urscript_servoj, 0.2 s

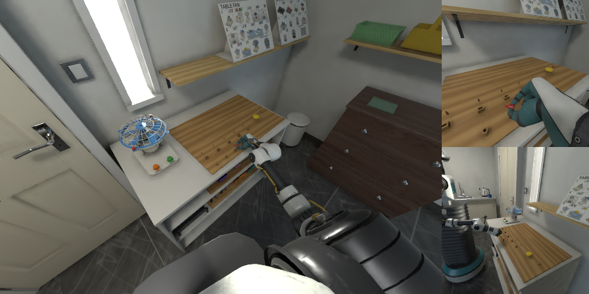R joints 6 28 86 36 -30 38, 556 -387 65, 49 46 -74, 81 -55 20, 3, tips 16 34 124, 16 58 126, 7 44 69, -9 41 61, -21 40 55. Torso joints 385. Base. Head -26 47. Camera 70 -40 705, 60 -30 -74, -44 -90 0
servoj([0.1047, 0.4968, 1.4964, 0.6216, -0.5197, 0.6657])
rq_move(248)
set_thumb([0.016, 0.034, 0.124])
set_index([0.016, 0.058, 0.126])
set_middle([0.007, 0.044, 0.069])
set_ring([-0.009, 0.041, 0.061])
set_little([-0.021, 0.040, 0.055])
set_torso([0.385])
set_base([0.000, 0.000, 0.0000])
set_head([-0.4549, 0.8215])

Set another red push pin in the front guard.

servoj([0.1172, 0.4945, 1.5168, 0.5924, -0.5575, 0.5107])
rq_move(255)
set_thumb([0.016, 0.037, 0.123])
set_index([0.017, 0.055, 0.125])
set_ring([-0.010, 0.041, 0.061])
set_little([-0.021, 0.040, 0.056])
set_base([0.000, 0.000, -0.0004])
